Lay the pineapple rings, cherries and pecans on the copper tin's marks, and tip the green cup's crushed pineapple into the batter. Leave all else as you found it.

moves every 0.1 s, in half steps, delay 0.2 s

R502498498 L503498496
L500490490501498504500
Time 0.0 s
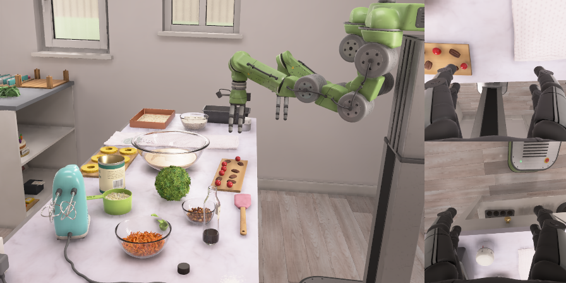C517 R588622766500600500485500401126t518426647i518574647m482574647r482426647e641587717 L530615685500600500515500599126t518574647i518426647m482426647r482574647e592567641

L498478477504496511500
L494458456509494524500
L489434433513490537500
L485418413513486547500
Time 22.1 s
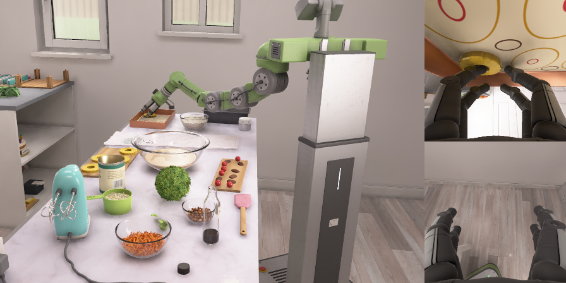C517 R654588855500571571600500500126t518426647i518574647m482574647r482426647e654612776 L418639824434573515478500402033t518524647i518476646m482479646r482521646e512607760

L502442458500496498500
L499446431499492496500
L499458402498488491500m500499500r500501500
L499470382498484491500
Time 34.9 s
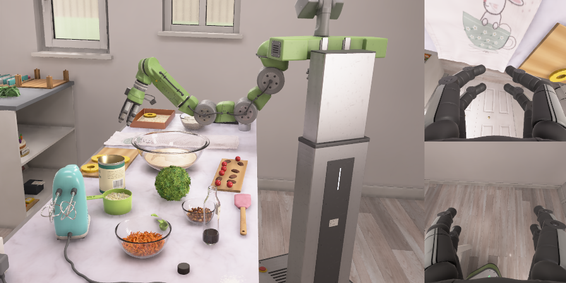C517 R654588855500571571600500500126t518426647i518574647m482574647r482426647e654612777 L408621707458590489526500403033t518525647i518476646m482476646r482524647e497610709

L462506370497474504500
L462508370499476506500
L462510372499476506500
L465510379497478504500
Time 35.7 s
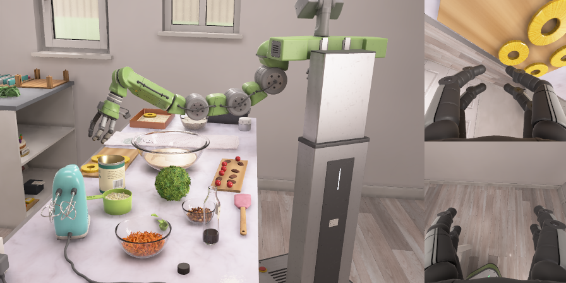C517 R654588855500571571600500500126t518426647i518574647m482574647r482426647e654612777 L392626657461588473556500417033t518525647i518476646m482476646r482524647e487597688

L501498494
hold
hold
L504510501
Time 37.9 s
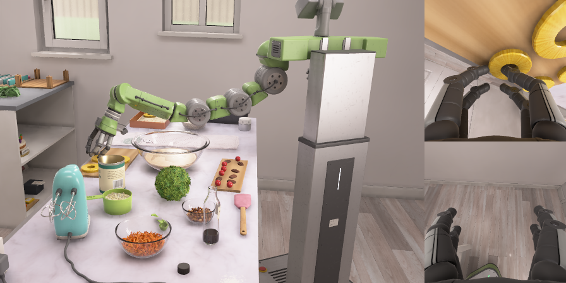C517 R654588855500571571600500500126t518426647i518574647m482574647r482426647e654612777 L391640654460587472557500418019t518517646i518483646m482483646r482516646e489604688

Li500505499
hold
hold
hold
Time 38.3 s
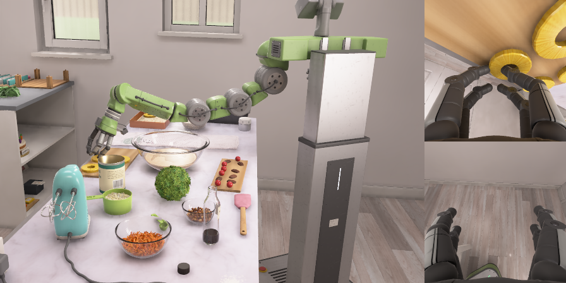C517 R654588855500571571600500500126t518426647i518574647m482574647r482426647e654612777 L391639654460587472557500418016t518516647i518484646m482488645r482511645e489604688

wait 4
L502496500
L502492500
L502478500
L504460503500502500500
L508448520500504500500
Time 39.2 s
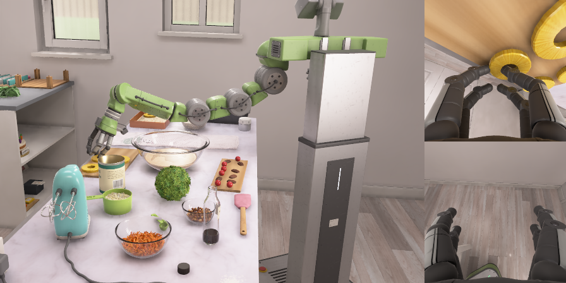C517 R654588855500571571600500500126t518426647i518574647m482574647r482426647e654612777 L391639654460588472557500418016t518516647i518484646m482488645r482511645e489603688

L512446543500508500500
L516454574500514500500
L517462597500518500500
L520474616500522500500
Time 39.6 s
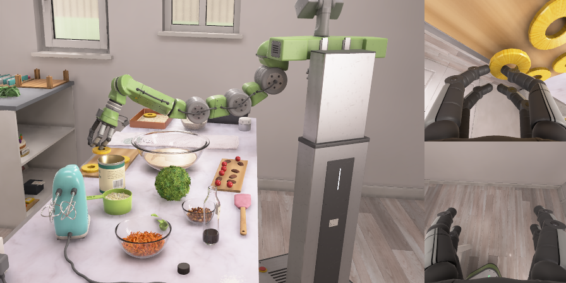C517 R654588855500571571600500500126t518426647i518574647m482574647r482426647e654612777 L393629660459587474554500416016t518516647i518484646m482488645r482511645e489603691

L523478623500524500500
L524482625500526498500
L524484625500526498500
L524486627500526498500
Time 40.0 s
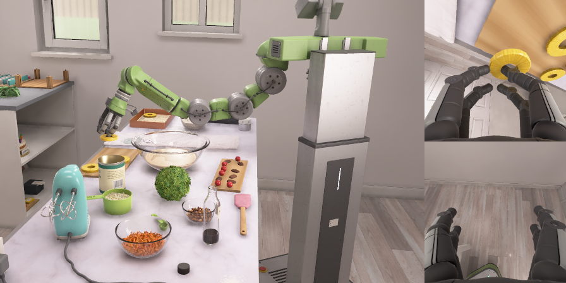C517 R654588855500571571600500500126t518426647i518574647m482574647r482426647e654612777 L397624685455587481539500408016t518516647i518484646m482488645r482511645e492607702

L524488627500526500500
L524490627500526500500
L524492625500528500500
L524494625502528498500
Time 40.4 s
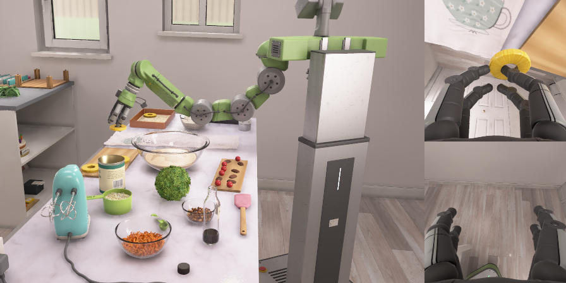C517 R654588855500571571600500500126t518426647i518574647m482574647r482426647e654612777 L401622712452587489521499402016t518516647i518484646m482488645r482511645e496610713

L524498625502528498500
L524500625500526500500
L524502625500526500500
L524504627502528500500
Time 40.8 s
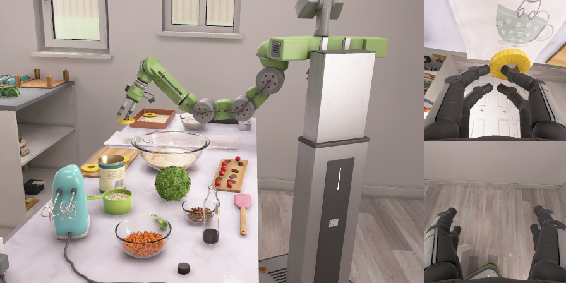C517 R654588855500571571600500500126t518426647i518574647m482574647r482426647e654612777 L406621739452588499501499400016t518516647i518484646m482488645r482511645e498610724

L524508625502528500500
L523510623502526500500
L523508623500526500500
L522510614500524500500
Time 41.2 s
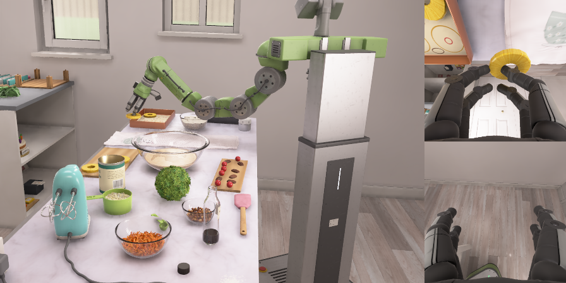C517 R654588855500571571600500500126t518426647i518574647m482574647r482426647e654612777 L411623766452588508482499402016t518516647i518484646m482488645r482511645e500609735

L521508600502520500500
L514506572502514500500
L509502545502510502500
L506500520
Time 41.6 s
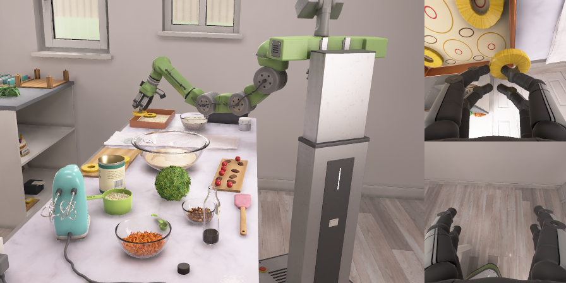C517 R654588855500571571600500500126t518426647i518574647m482574647r482426647e654612777 L415625790455588515467499406016t518516647i518484646m482488645r482511645e502605744

hold
hold
hold
hold
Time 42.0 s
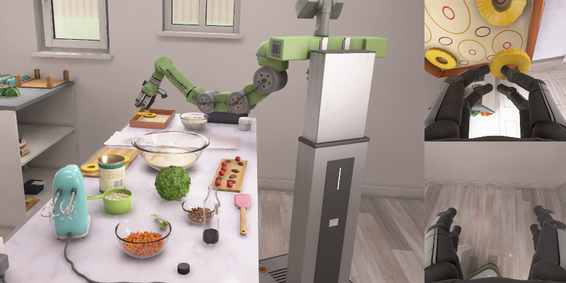C517 R654588855500571571600500500126t518426647i518574647m482574647r482426647e654612777 L416626794455587517464500407016t518516647i518484646m482488645r482511645e502605745

hold
L500508498
L500520498
L501538496
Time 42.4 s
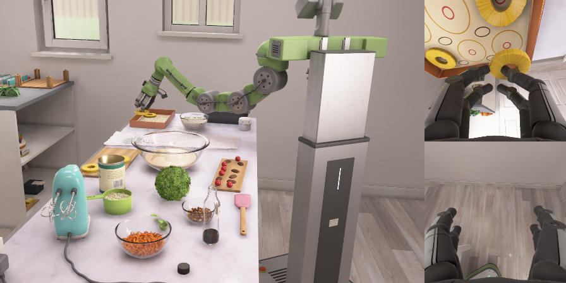C517 R654588855500571571600500500126t518426647i518574647m482574647r482426647e654612777 L416627794454587517464500407016t518516647i518484646m482488645r482511645e502606745

L501548496
L500548498
L502542498
L502526498
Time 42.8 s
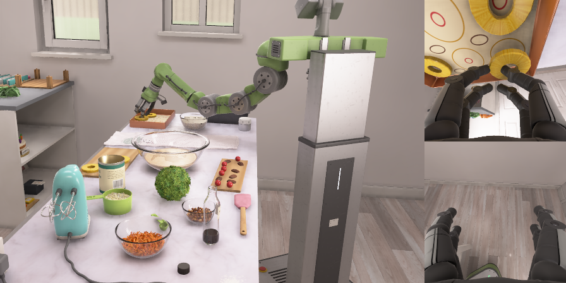C517 R654588855500571571600500500126t518426647i518574647m482574647r482426647e654612777 L415636794455587517464500407016t518516647i518484646m482488645r482511645e504610744

L502514498
hold
hold
hold
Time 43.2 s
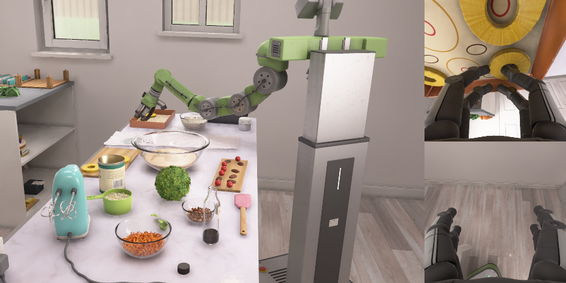C517 R654588855500571571600500500126t518426647i518574647m482574647r482426647e654612777 L415641793455587517464500407016t518516647i518484646m482488645r482511645e505612743

L502498498500500498500t500498499i500502499
L502500500t500499500i500501500
Lt500501500i500499500m500499500r500501500
L504498499t500502500i500498500m500498500r500502500
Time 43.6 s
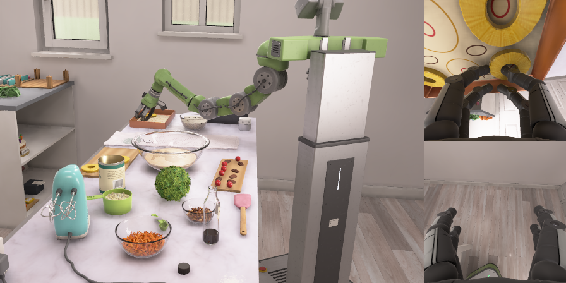C517 R654588855500571571600500500126t518426647i518574647m482574647r482426647e654612777 L415641794455588517464500407017t518516647i518483647m482488645r482511645e504612743

Lt500503500i500497500m500497500r500503500
L502496498t500503500i500497500m500496500r500504500
L502488498t500507500i500493500m500491501r500509501
L503478496i500495500m500491501r500509501
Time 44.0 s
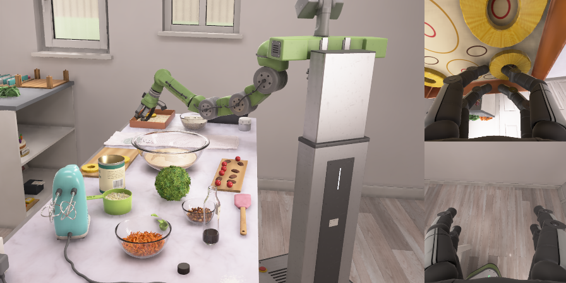C517 R654588855500571571600500500126t518426647i518574647m482574647r482426647e654612777 L415641794455588517464500407023t518519647i518481647m482486645r482514645e504612743

L502458490500498500500m500492501r500508501
L500442478500492500500t500501500r500505501
L500438449500484498500
L500448416501476496500
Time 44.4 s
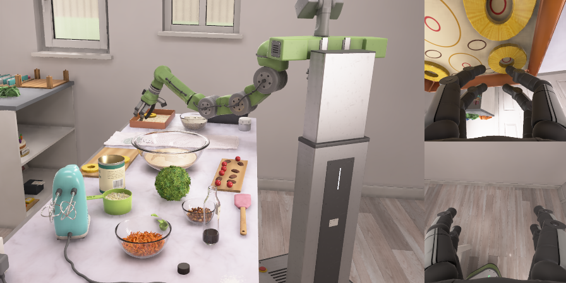C517 R654588855500571571600500500126t518426647i518574647m482574647r482426647e654612777 L415633791455588516466500406033t518525647i518476647m482477646r482523646e503609743

L500462388501466494500
L499474369501460494500
L497480361499456494500
L497484361499454494500
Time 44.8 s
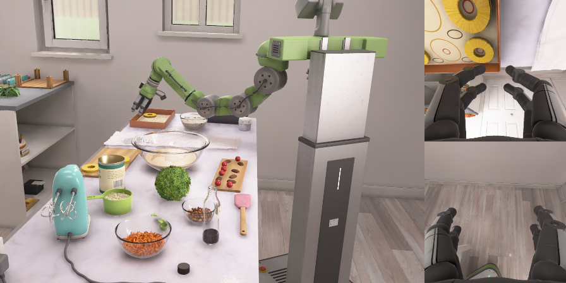C517 R654588855500571571600500500126t518426647i518574647m482574647r482426647e654612777 L415625770455589507488502401033t518525647i518476647m482476646r482524646e502610736

L499486359499454494500
L499488359501452494500
L497490359501452494500
L497490359499452494500
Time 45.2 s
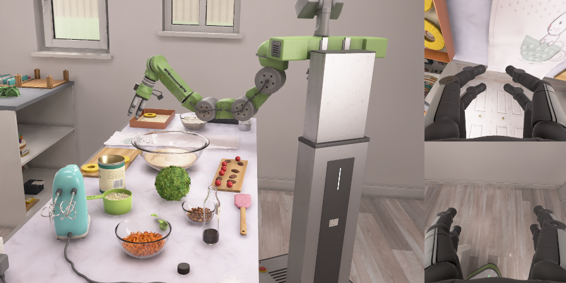C517 R654588855500571571600500500126t518426647i518574647m482574647r482426647e654612777 L414622741458591494521503402033t518525647i518476647m482476646r482524646e500610725

L499494359499452496500
L499498359501452496500
L499500361500452498500
L497502361498452498500
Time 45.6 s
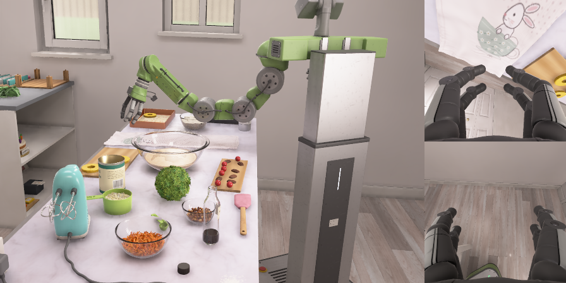C517 R654588855500571571600500500126t518426647i518574647m482574647r482426647e654612777 L413621711466592481553503415033t518525647i518476647m482476646r482524646e497608714

L497506361498452498500
L499506361498452498500
L499508363500452498500
L498510365500454500500
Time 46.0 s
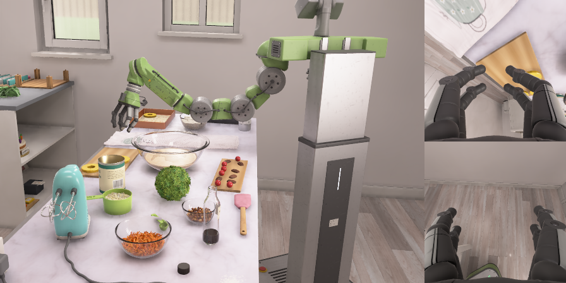C517 R654588855500571571600500500126t518426647i518574647m482574647r482426647e654612777 L412623681476593471579501439033t518525647i518476647m482476646r482524646e492604702

L499510371498458500500
L500510386498462500500
L501506414498472500500
L501504445498484502500
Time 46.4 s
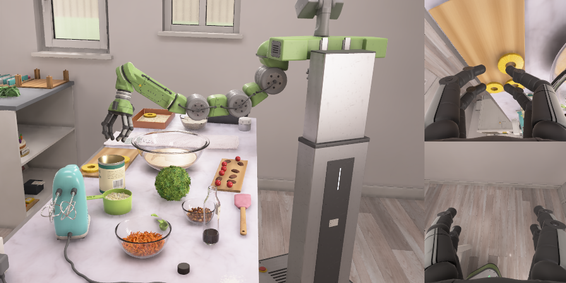C517 R654588855500571571600500500126t518426647i518574647m482574647r482426647e654612777 L411625654488593465594500466033t518525647i518476647m482476646r482524646e488598690

L501500476500492502500
hold
hold
hold
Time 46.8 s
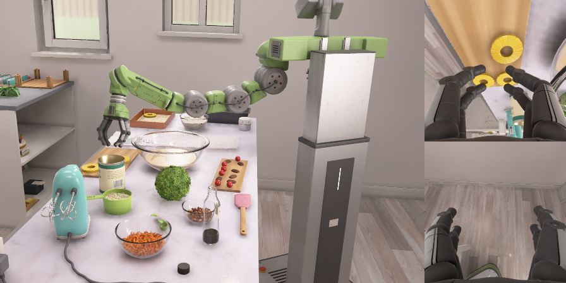C517 R654588855500571571600500500126t518426647i518574647m482574647r482426647e654612777 L410626647491593464597500475033t518525647i518476647m482476646r482524646e487595686

L502510498
L502524498
L502542500500502502500
L502550500
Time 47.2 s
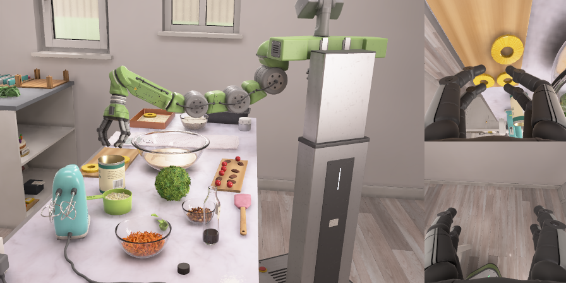C517 R654588855500571571600500500126t518426647i518574647m482574647r482426647e654612777 L410629647491593464597500474033t518525647i518476647m482476646r482524646e487596686

L504550501
L504538499
L504526499
L502514498
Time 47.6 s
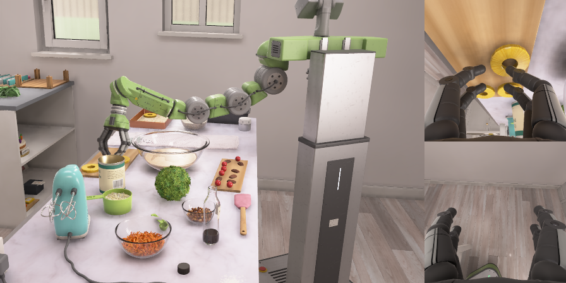C517 R654588855500571571600500500126t518426647i518574647m482574647r482426647e654612777 L410639647490593464596500473033t518525647i518476647m482476646r482524646e489603687

hold
hold
hold
hold
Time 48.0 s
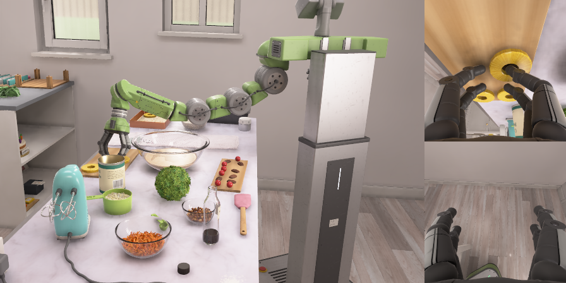C517 R654588855500571571600500500126t518426647i518574647m482574647r482426647e654612777 L410640647489593464596501473033t518525647i518476647m482476646r482524646e489603687

Li500499500
hold
Lt501499499i500500501
Lt500494500i500506500m500505500r500494500
L504502499t500488500i500512500m500511500r500489500
L504500499t500494500i500506500m500505500r500495500
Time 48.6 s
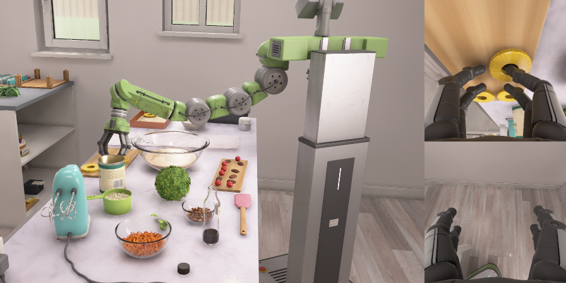C517 R654588855500571571600500500126t518426647i518574647m482574647r482426647e654612777 L410640647489593464596501473031t519523646i518476647m482477646r482523647e489603687

Lt500497499i500507499m500506499r500494499
Lt500498498i500506498m500504498r500495498
Lt500496499m500505499
Lr500496499
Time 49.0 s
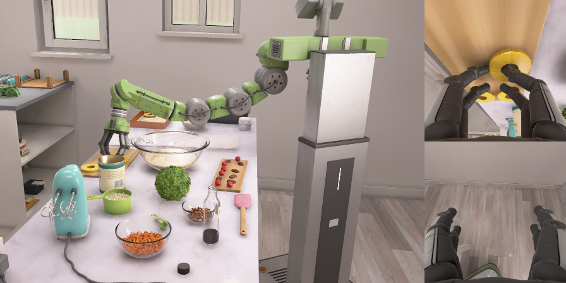C517 R654588855500571571600500500126t518426647i518574647m482574647r482426647e654612777 L410640647489593464596501473018t518517646i518483646m482485646r482515646e489603687

hold
Li500505499
hold
hold
hold
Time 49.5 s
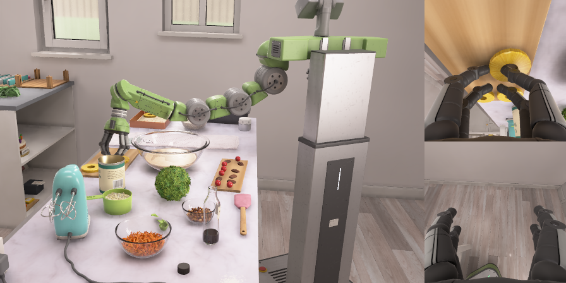C517 R654588855500571571600500500126t518426647i518574647m482574647r482426647e654612777 L410640647490593464596501473016t518516646i518484646m482488645r482511645e489603687

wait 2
L502498498
L502494498
L504480501
L504460501
L503432505500502500500
L506408511498504500500
L509396528500508502500
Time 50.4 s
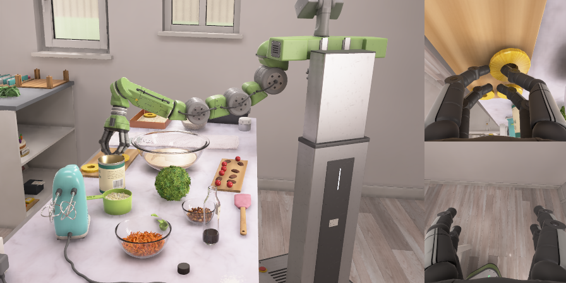C517 R654588855500571571600500500126t518426647i518574647m482574647r482426647e654612777 L410635647490593464596500473016t518516647i518484646m482488645r482511645e488600687

L513398549499512504500
L516422574499520506500
L519454600496528507500
L523484619496534507500
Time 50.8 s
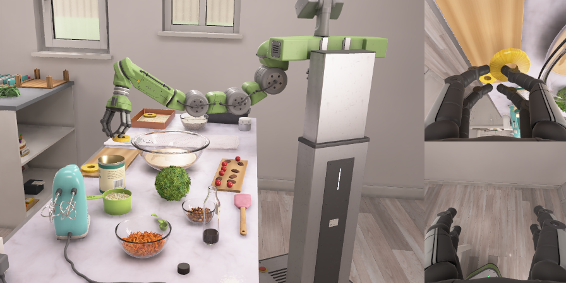C517 R654588855500571571600500500126t518426647i518574647m482574647r482426647e654612777 L412614655485592464594502466016t518516647i518484646m482488645r482511645e488595691

L525504629498538508500
L527514634498540508500
L527514634498540508500
L526514636499542506500
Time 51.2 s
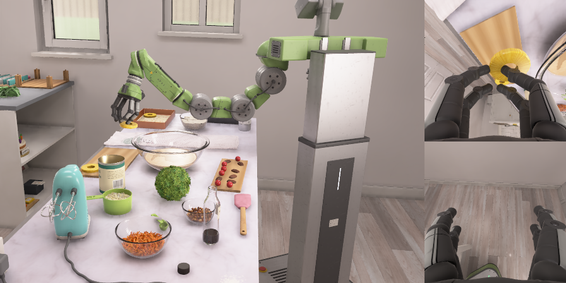C517 R654588855500571571600500500126t518426647i518574647m482574647r482426647e654612777 L416612680470590468582507444016t518516647i518484646m482488645r482511645e496605704

L526516636499542504500
L527516634499542504500
L525516633499542504500
L525514633498542502500
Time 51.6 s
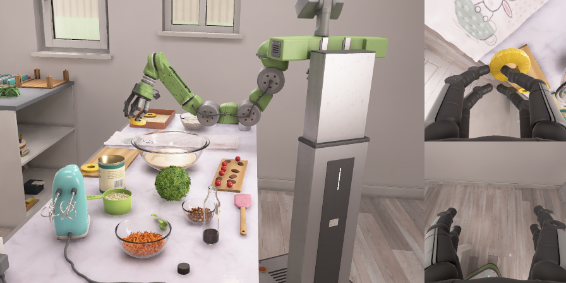C517 R654588855500571571600500500126t518426647i518574647m482574647r482426647e654612777 L421615709457588477561510422016t518516647i518484646m482488645r482511645e504613715

L525514633498542500500
L525512631498542498500
L525514631498540498500
L523512631498540498500
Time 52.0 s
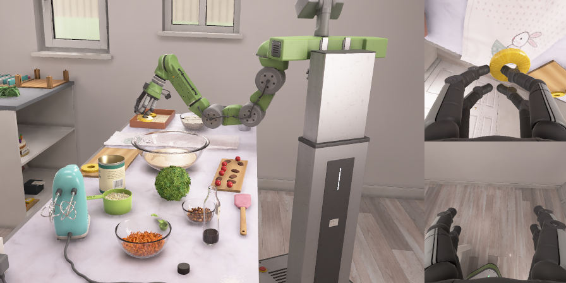C517 R654588855500571571600500500126t518426647i518574647m482574647r482426647e654612777 L426618738451587490535509407016t518516647i518484646m482488645r482511645e509617726

L523512633499540496500
L523512633497540493500
L523512631495540493500
L523512631495538493500
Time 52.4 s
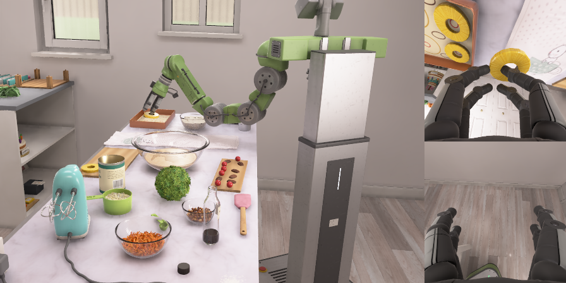C517 R654588855500571571600500500126t518426647i518574647m482574647r482426647e654612777 L431621766453588502507506400016t518516647i518484646m482488645r482511645e511616737

L523512631495538493500
L522510627495534493500
L520508616495532493500
L516506593497526495500
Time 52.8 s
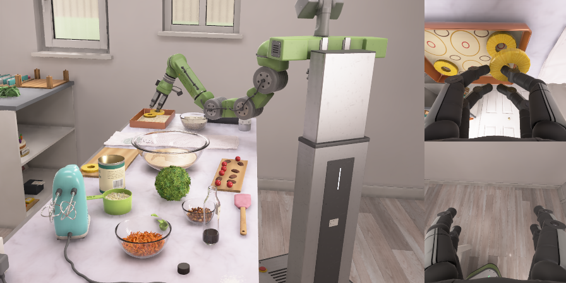C517 R654588855500571571600500500126t518426647i518574647m482574647r482426647e654612777 L436625794460591510480501402016t518516647i518484646m482488645r482511645e510609749

L512504562498518498500
L506502532
hold
hold
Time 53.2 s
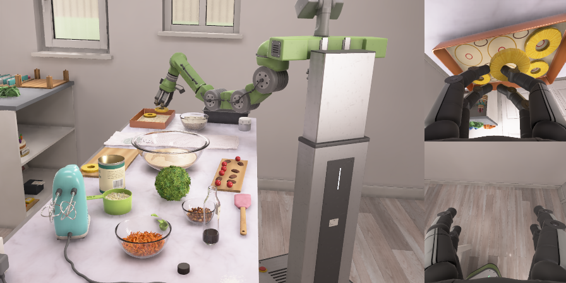C517 R654588855500571571600500500126t518426647i518574647m482574647r482426647e654612777 L439627812465593513464499407016t518516647i518484646m482488645r482511645e510603757

hold
hold
L502498498500502500500
L502500498
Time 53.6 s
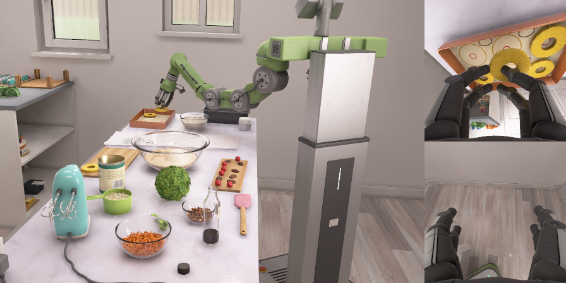C517 R654588855500571571600500500126t518426647i518574647m482574647r482426647e654612777 L439627813465593513464500407016t518516647i518484646m482488645r482511645e510603757

L500508498
L498522498
L496538497500500498500
L496548497
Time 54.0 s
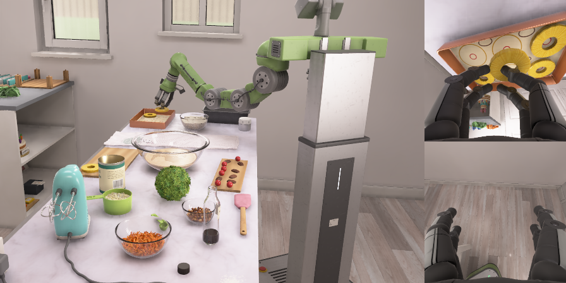C517 R654588855500571571600500500126t518426647i518574647m482574647r482426647e654612777 L439628813465593514463500407016t518516647i518484646m482488645r482511645e510605756

L500548498
L502540498
L502526498
L502514498
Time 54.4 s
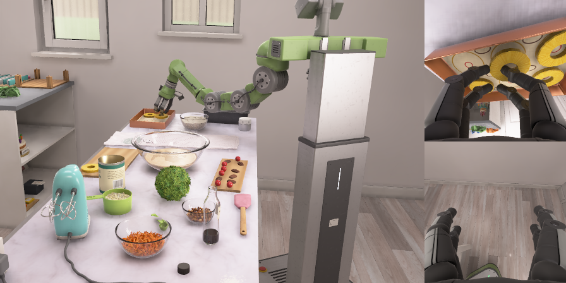C517 R654588855500571571600500500126t518426647i518574647m482574647r482426647e654612777 L438638813466593513463500407016t518516647i518484646m482488645r482511645e511609755

hold
hold
Li501504499
L503498496t500498499i500502499
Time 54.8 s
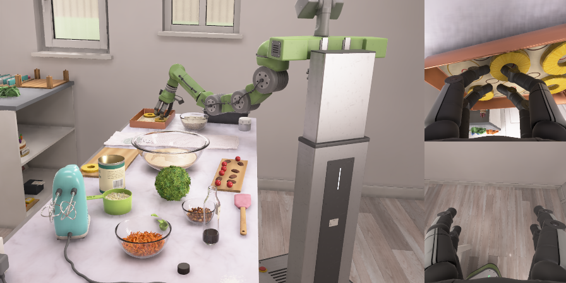C517 R654588855500571571600500500126t518426647i518574647m482574647r482426647e654612777 L438641813466593514463500407016t518516647i518484646m482488645r482511645e512610754

L503500496t500501500i500499500
Lm500499500r500501500
Lt500502500i500498500m500498500r500502500
Lt500502500i500498500m500497500r500503500
L502496498t500504500i500497500m500496500r500504500
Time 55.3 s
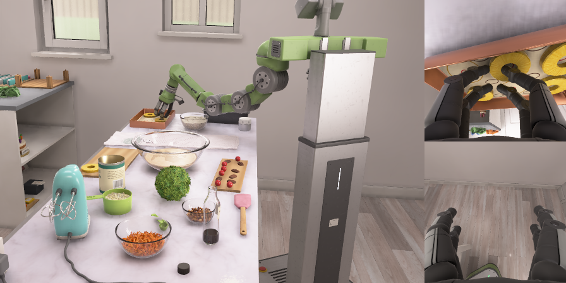C517 R654588855500571571600500500126t518426647i518574647m482574647r482426647e654612777 L438641813466593514463500407019t518517647i518482647m482488645r482511645e512611754

L502490498t500506500i500494500m500491501r500510501
L500478498m500491501r500510501
L500458490500498500500r500508501
L496444477500496500500m500496501
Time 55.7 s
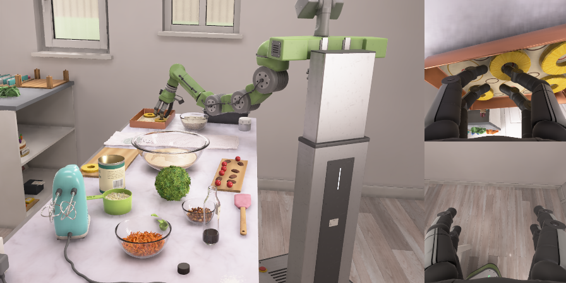C517 R654588855500571571600500500126t518426647i518574647m482574647r482426647e654612777 L438639813466593514463500407030t518523647i518477647m482480646r482520646e511610755

L490442449502494502500r500502501
L481450419502490502500
L473464391502486502500m500499500
L468476373501484504500
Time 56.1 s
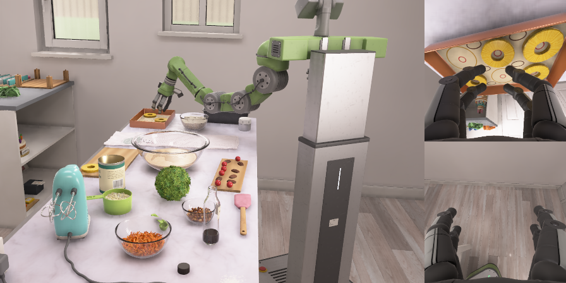C517 R654588855500571571600500500126t518426647i518574647m482574647r482426647e654612777 L435628803464592513467500405032t518524647i518476647m482476647r482524647e509608751

L468484363501482504500
L468486363501480504500
L468486363499480504500
L468486363499480504500
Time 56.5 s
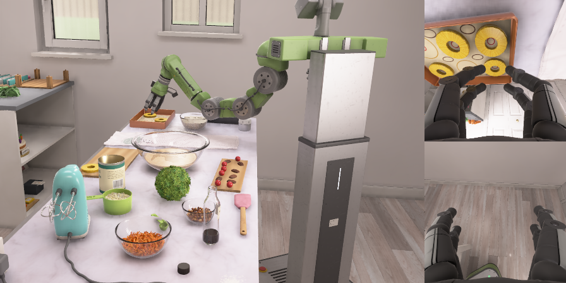C517 R654588855500571571600500500126t518426647i518574647m482574647r482426647e654612777 L428624776459591510479502402032t518524647i518476647m482476647r482524647e507613738

L468488365499480504500
L468490365499478504500
L468490365499478504500
L470492366499478506500
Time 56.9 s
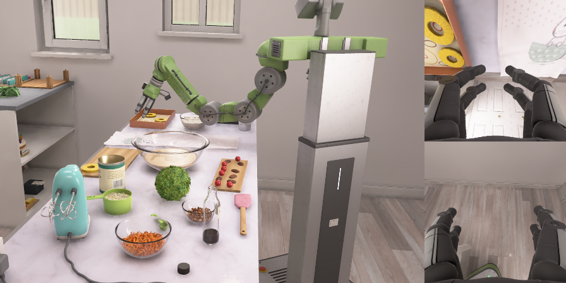C517 R654588855500571571600500500126t518426647i518574647m482574647r482426647e654612777 L420622748456590504494501400032t518524647i518476647m482476647r482524647e504615725

L470494366499480506500
L470494366499480506500
L468494365499480506500
L470498366499480506500
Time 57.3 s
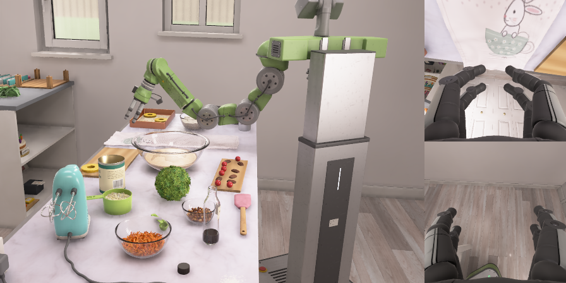C517 R654588855500571571600500500126t518426647i518574647m482574647r482426647e654612777 L413621719452588497509502400032t518524647i518476647m482476647r482524647e501615713

L469500367499480506500
L469500367497480505500
L469502367497482505500
L470502366496482507500
